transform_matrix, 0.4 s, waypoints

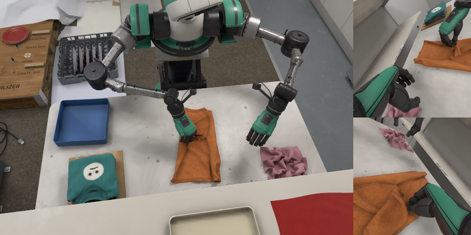R 540 -29 32, 1 0 -100, 85 52 1, 0, tips 14 43 125, 21 54 127, 4 52 126, -13 48 122, -28 49 110. L 609 229 128, 0 0 -100, -72 69 0, 40, tips 15 -19 124, 21 -74 125, 4 -74 126, -12 -75 122, -28 -77 109. Base. Camera 1097 -156 1093, -53 7 -85, 10 99 2
right matrix: -0.522 0.853 0.011 0.540 0.853 0.523 -0.001 -0.029 -0.007 0.009 -1.000 0.032; gripper: 0.000; thumb: 0.014 0.043 0.125; index: 0.021 0.054 0.127; middle: 0.004 0.052 0.126; ring: -0.013 0.048 0.122; little: -0.028 0.049 0.110
left matrix: -0.691 -0.723 0.002 0.609 -0.723 0.691 0.000 0.229 -0.002 -0.002 -1.000 0.128; gripper: 0.040; thumb: 0.015 -0.019 0.124; index: 0.021 -0.074 0.125; middle: 0.004 -0.074 0.126; ring: -0.012 -0.075 0.122; little: -0.028 -0.077 0.109
base: 0.000 0.000 0.000

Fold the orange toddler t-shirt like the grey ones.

right matrix: -0.530 0.848 0.010 0.543 0.848 0.530 -0.001 -0.030 -0.006 0.008 -1.000 0.048; gripper: 0.024; thumb: 0.015 0.023 0.124; index: 0.022 0.070 0.125; middle: 0.004 0.068 0.125; ring: -0.012 0.069 0.123; little: -0.028 0.072 0.110
left matrix: -0.691 -0.723 0.002 0.608 -0.723 0.691 0.000 0.230 -0.002 -0.002 -1.000 0.128; index: 0.021 -0.075 0.125; middle: 0.004 -0.075 0.125; little: -0.028 -0.076 0.109
